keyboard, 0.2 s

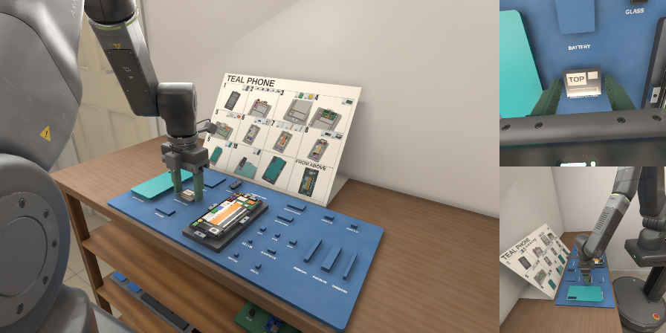R -148 359 607, 0 100 0, 83 0 -56, 61. Camera 384, 0 43 90, 100 -1 0

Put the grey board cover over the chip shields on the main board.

> x14
